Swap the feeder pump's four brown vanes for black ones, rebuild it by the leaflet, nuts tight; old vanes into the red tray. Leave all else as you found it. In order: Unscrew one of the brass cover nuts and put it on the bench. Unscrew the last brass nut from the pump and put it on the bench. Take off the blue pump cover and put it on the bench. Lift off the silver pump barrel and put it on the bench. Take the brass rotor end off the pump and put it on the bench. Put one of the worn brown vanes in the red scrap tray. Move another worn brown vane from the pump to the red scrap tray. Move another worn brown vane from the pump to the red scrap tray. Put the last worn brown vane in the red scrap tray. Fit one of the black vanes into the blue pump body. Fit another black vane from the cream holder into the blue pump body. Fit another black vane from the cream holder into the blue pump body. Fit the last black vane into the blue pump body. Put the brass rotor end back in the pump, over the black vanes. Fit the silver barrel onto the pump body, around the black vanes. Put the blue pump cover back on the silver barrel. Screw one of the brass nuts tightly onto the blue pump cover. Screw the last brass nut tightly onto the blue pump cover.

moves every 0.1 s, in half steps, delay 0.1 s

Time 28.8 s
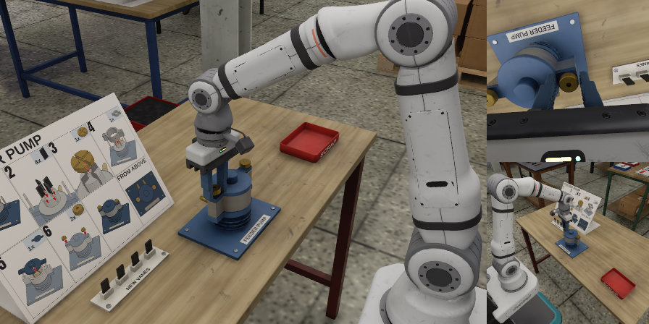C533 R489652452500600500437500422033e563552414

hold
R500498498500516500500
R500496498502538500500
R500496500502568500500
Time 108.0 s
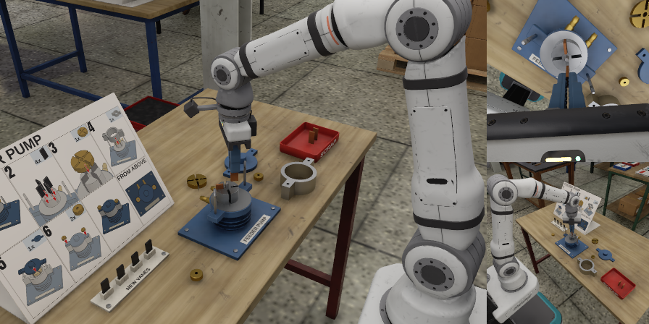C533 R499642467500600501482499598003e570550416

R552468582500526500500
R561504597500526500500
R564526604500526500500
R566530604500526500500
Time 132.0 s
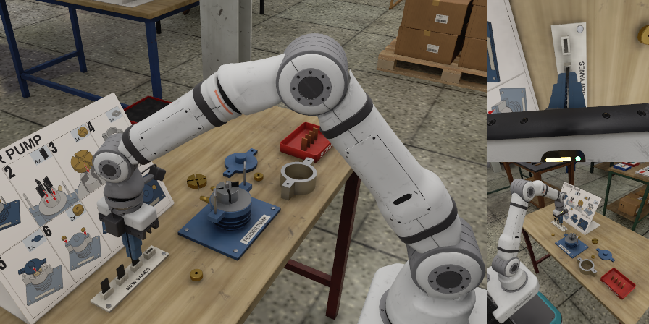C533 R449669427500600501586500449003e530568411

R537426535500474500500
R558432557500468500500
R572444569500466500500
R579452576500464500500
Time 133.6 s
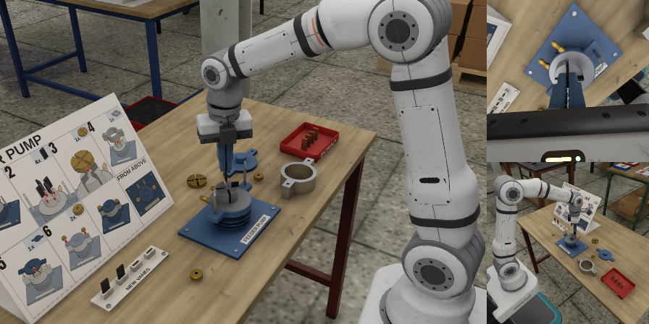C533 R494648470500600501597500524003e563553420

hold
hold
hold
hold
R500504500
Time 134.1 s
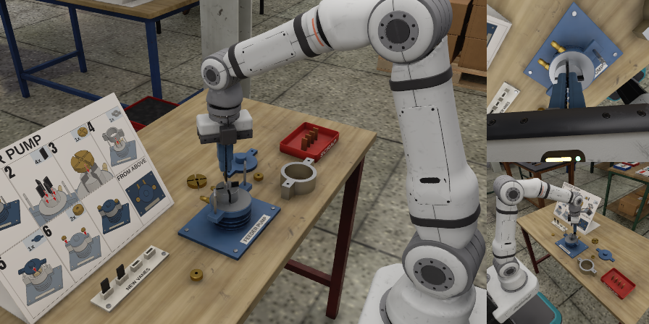C533 R494649470500600501597500524003e563553420

R500508500
R500510498
R500510498
R500510500
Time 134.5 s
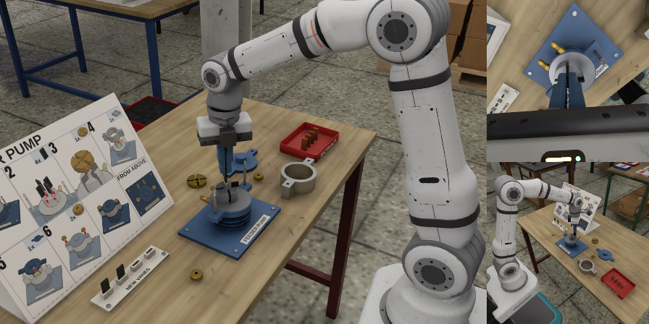C533 R494650470500600501597500524003e562553420

R500510500
hold
hold
hold
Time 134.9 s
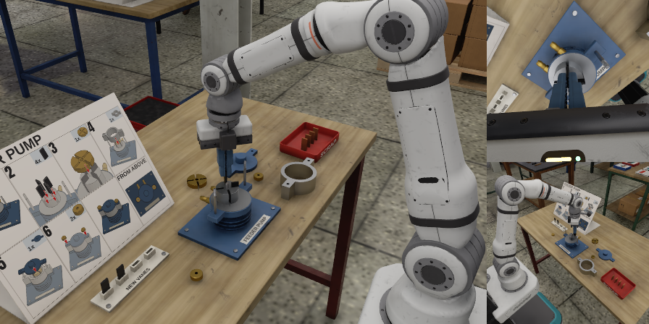C533 R494652470500600501597500524003e562553421

R500518500
R500532500
R500532500
R500518500
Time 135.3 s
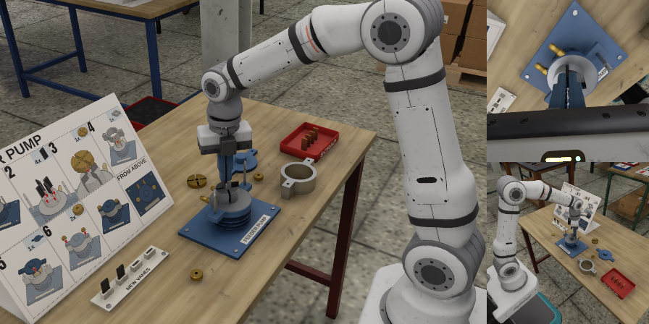C533 R494657470500600501597500524003e560554422

hold
R500502500500500500510
R500500500500500500509
hold
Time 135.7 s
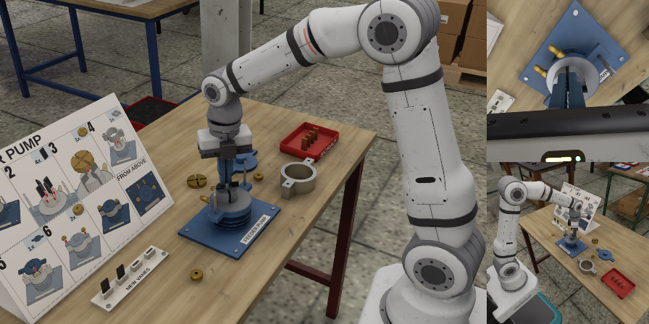C533 R494658470500600501597500524010e560554422

hold
hold
hold
hold
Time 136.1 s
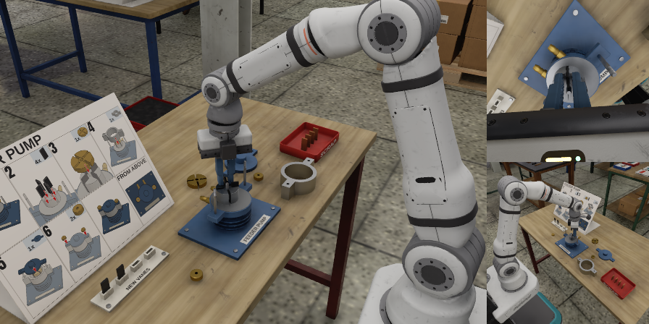C533 R494657470500600501597500524012e560554422

hold
R500472500500504500500
R497442497500508500504
R482422481500518500500
R460426460500526500500
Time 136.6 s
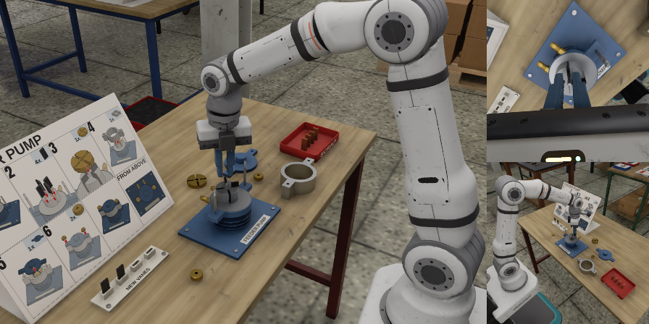C533 R493648469500600501598500518014e562553420

R435460435500532500500
R419498415500532500500
R411524407498532500500
R411530407498532500500
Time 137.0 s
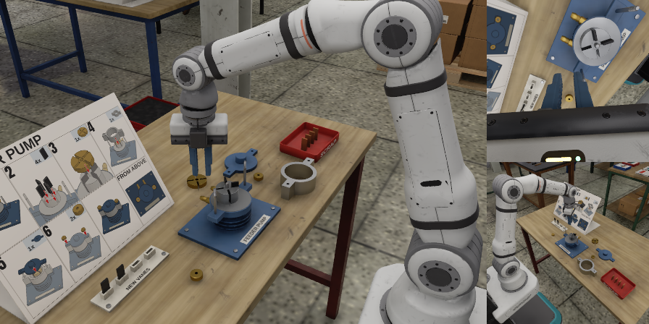C533 R477644453500600501600500495016e556554416

R413530409500534502500
R411530407500534502500
R411532407500532502500
R413536409500532500500
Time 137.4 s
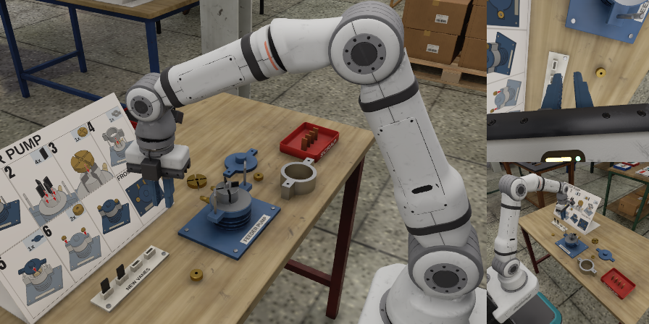C533 R459650434500600501596500472016e543560412

R418546415500532500500
R426558423500530502500
R449564447500526502500
R473560473500520502500
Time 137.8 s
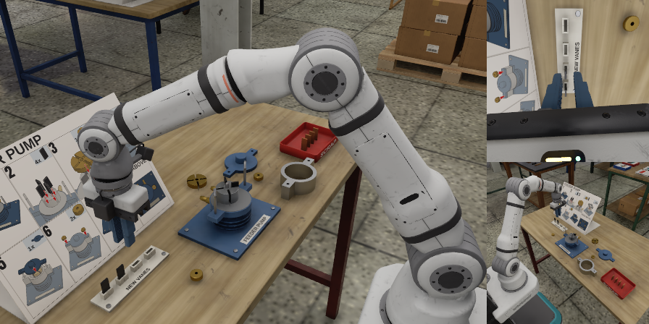C533 R444661419500600501588500452016e529568408

R492538492
hold
hold
hold
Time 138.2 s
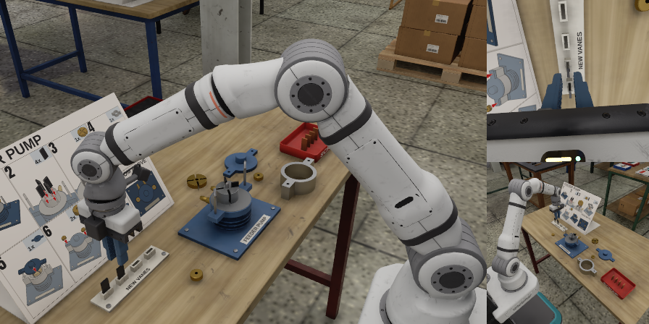C533 R443666418500600501586501448016e527570407

hold
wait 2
R500516500
R500532500
R502536500498502500500
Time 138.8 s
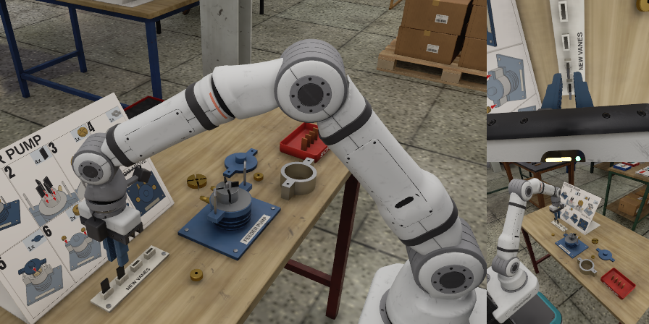C533 R443669418500600501586501448016e526570407

R500528500
R502516500500500500500
R500510500
hold
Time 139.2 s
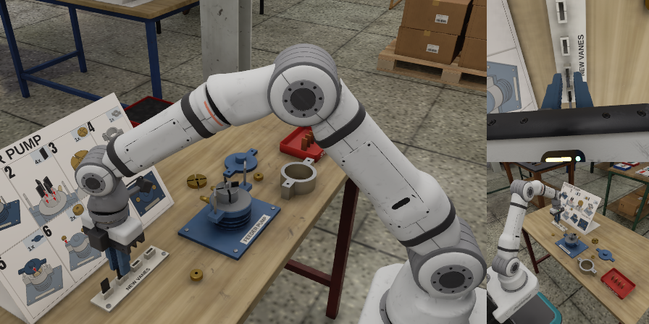C533 R443673418500600500585500448016e525572408

hold
R500500500500500500484
hold
hold
hold
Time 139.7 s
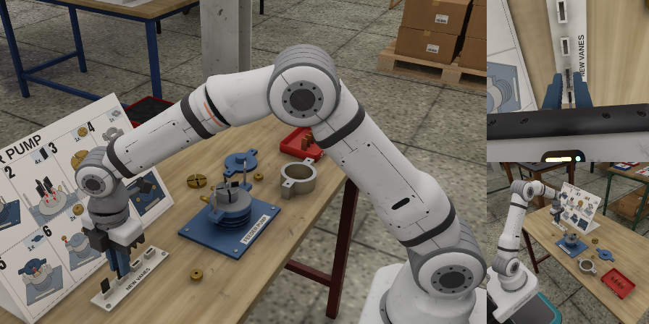C533 R443674418500600500585500448006e524572408

hold
hold
hold
hold
R500474500
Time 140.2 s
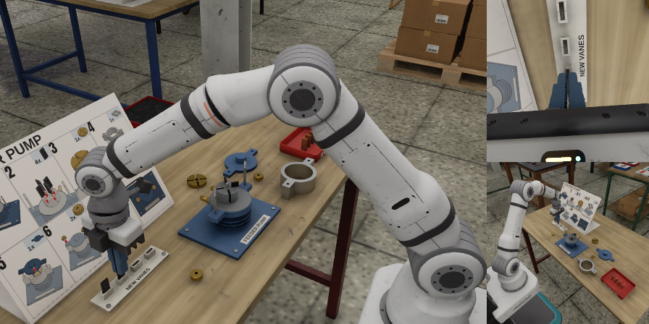C533 R443674418500600500585500448003e524572408

R502446500500496500500
R512418509500486500500
R525410523500478500500
R549414543500472500500
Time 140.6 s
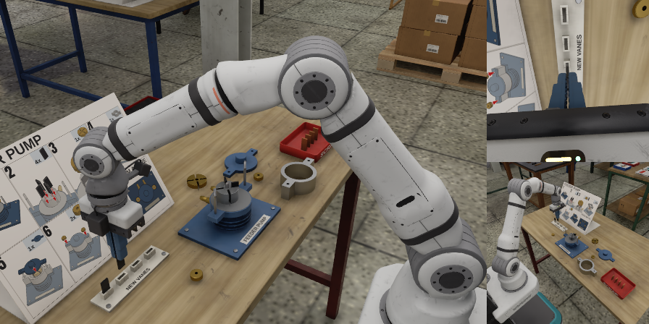C533 R445659420500600500590500456003e531567408

R572428560500470500500
R586442572500470500500
R589450575500470500500
R591456575500470498500
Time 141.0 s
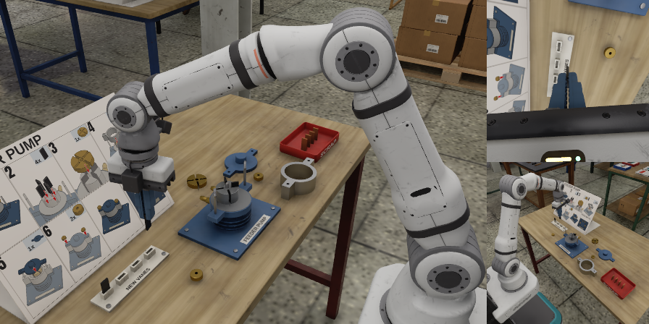C533 R462647433499600500597501476003e547557411

R591456575500468498500
R591454577500468498500
R593456578500470498500
R595464578500470498500
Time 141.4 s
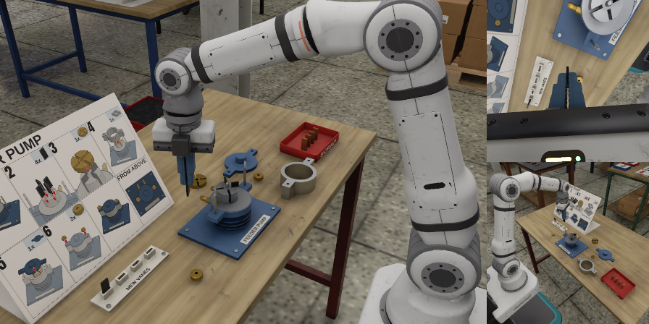C533 R481637449499600500600501498003e562552413

R591482575500470498500
R568524559500470500500
R543564537502474500500
R521574517502480499500
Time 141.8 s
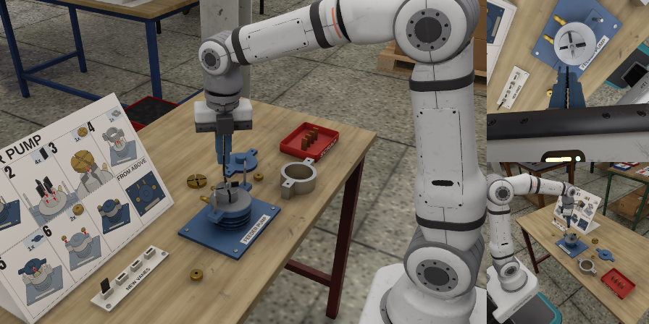C533 R495641461499600500598501518003e569550414

R509558506502488499500
R502530500500494500500
R500512500
R500500500
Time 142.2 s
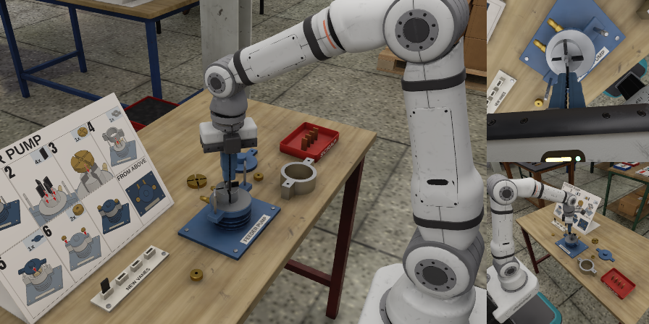C533 R496649461500600500597500524003e567551415

hold
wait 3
R500504500
R500510500
R500512500
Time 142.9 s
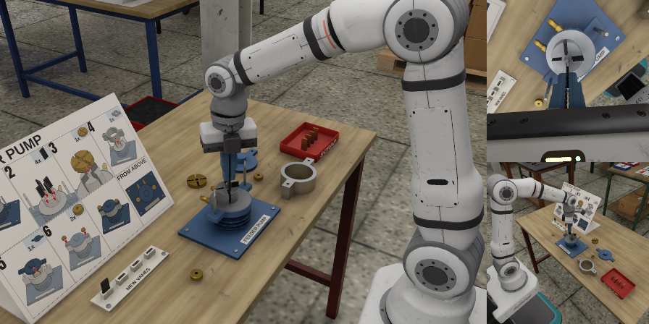C533 R496649461500600500597500524003e566551416

R500510500
R500510500
R500510500
hold
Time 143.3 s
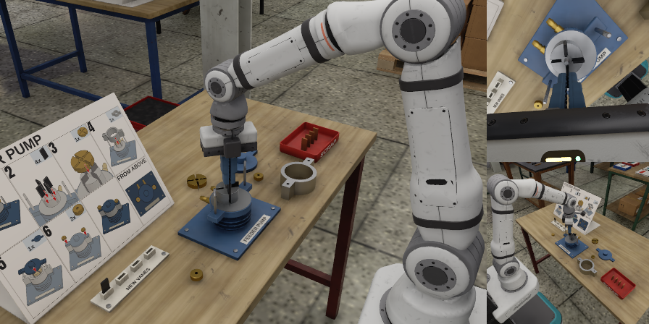C533 R496652461500600500597500524003e565551416

hold
hold
R500518500
R500532500
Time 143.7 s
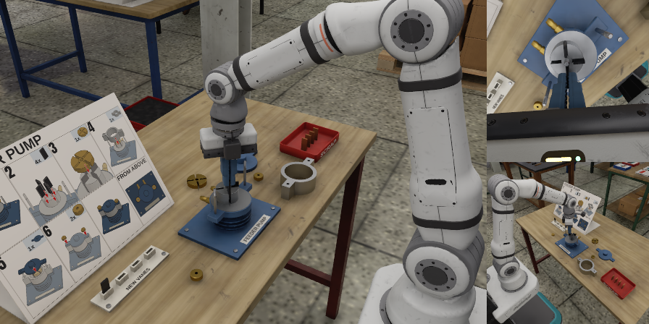C533 R496652461500600500597500524003e565552417

R500532500
R500518500
hold
R500502500500500500510
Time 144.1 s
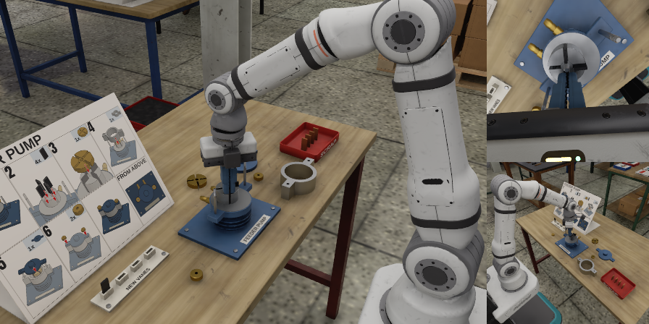C533 R496658461500600500597500524003e563552418

R500500500500500500509
hold
hold
hold
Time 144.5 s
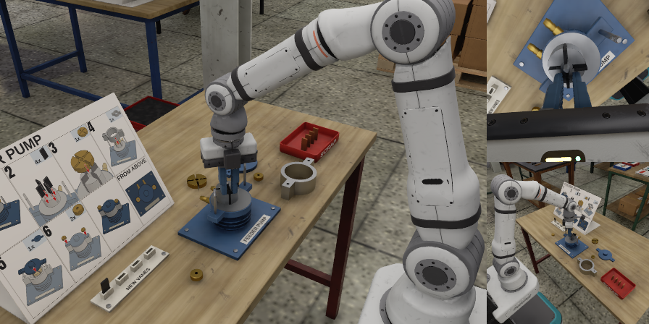C533 R496658461500600500597500524012e563552418

hold
hold
hold
R500474500500504500500
R498448500500508500504
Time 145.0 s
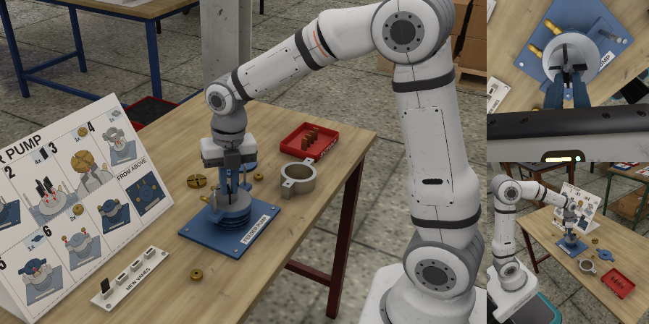C533 R496658461500600500597500524012e564552417

R485424486500514500500
R466422469500522500500
R441452447500528498500
R422488430500528498500
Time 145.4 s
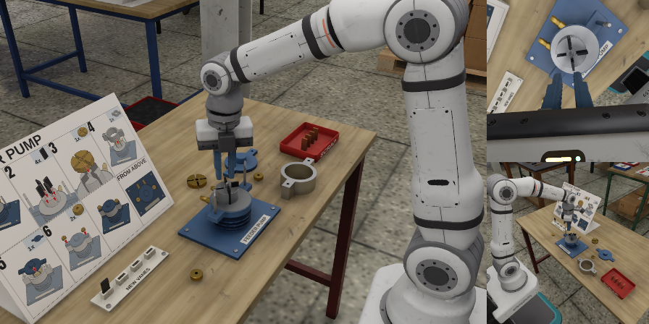C533 R491643457500600501599500511016e565551414

R412516420500528500500
R410524419500528502500
R412526420500530502500
R410528419500530500500
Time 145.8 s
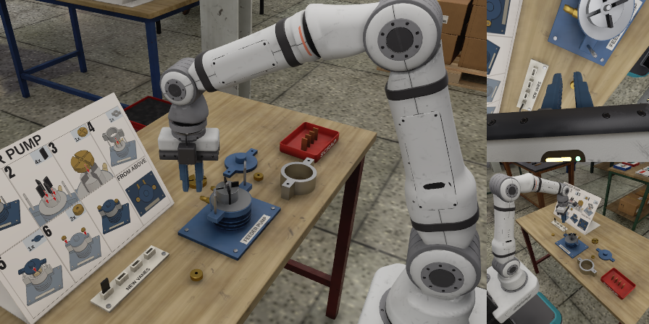C533 R474645441500600501600500491016e554555412

R411528417500528500500
R411528417500528502500
R412528420500528502500
R412532421498528501500
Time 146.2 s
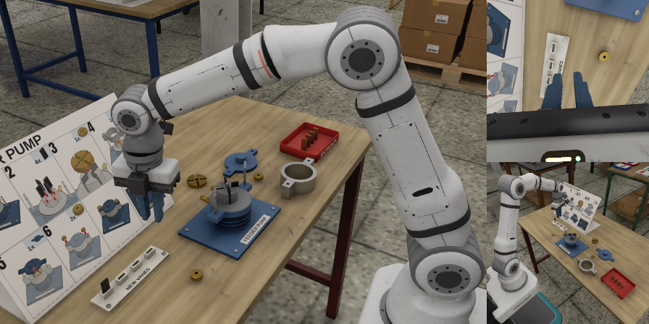C533 R455651425500600501596500471016e539562408

R419544427498528501500
R429556436500528500500
R453560456500522500500
R475554476500516502500
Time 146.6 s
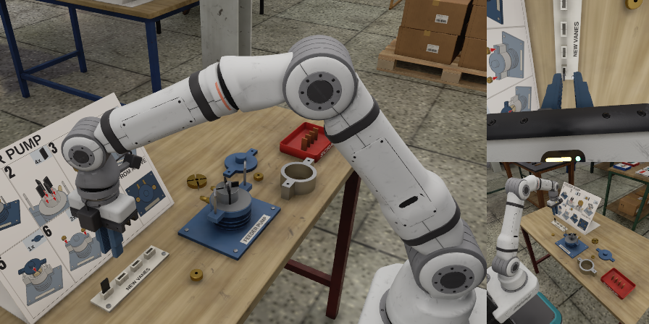C533 R439660411501600501588500453016e525571404

R493534494
hold
hold
hold
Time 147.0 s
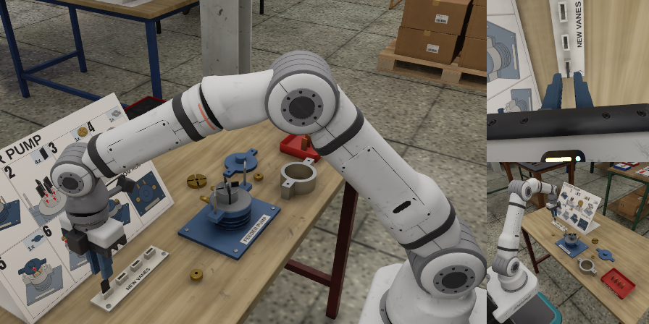C533 R438666409500600501586500448016e523573404

hold
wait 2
R500516500
R500532500500502500500
R500536498
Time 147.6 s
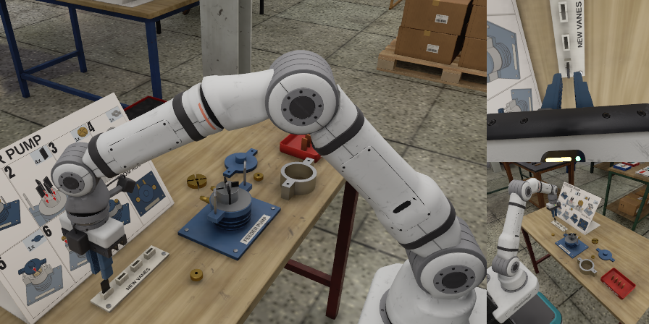C533 R438668409500600501586500448016e522574404

R502528499
R502516499
R500508500
hold
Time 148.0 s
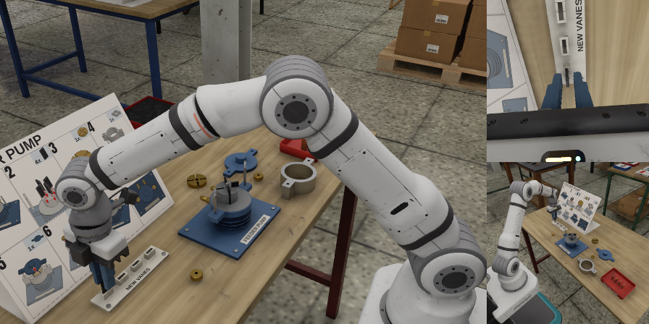C533 R438673409500600501585500448016e521575404

R500500500
R500500500500500500484
hold
hold
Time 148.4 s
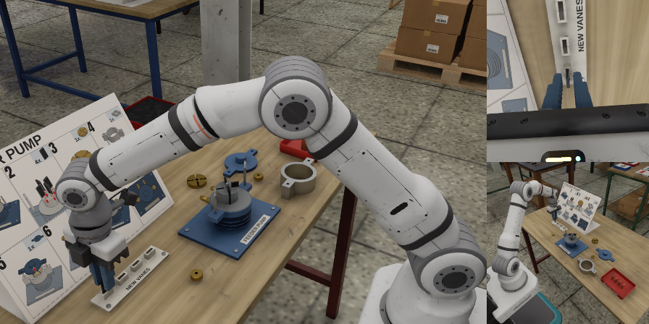C533 R438674409500600501585500448006e521575404

hold
hold
hold
R502474500
R505448505500504500500
